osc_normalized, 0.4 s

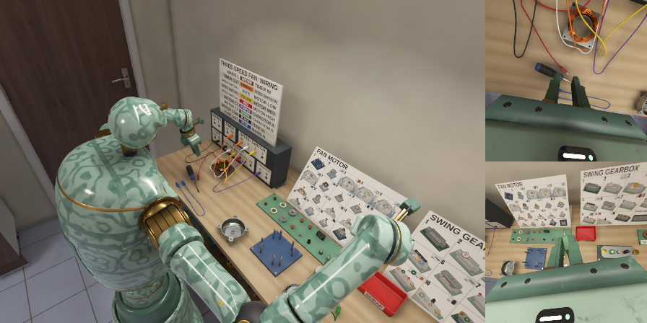R 458 -594 410, 72 16 -68, 22 -98 0, 11. L 438 272 168, 25 0 -97, 0 -100 0, 22. Base. Camera -72 -697 932, 51 61 -60, 79 -62 4

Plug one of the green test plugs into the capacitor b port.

[0.063, 0.029, 0.587, 0.011, -0.057, -0.306, 1.00, 0.000, 0.000, 0.000, 0.000, 0.000, 0.000, 0.60, 0.000, 0.000, 0.000]
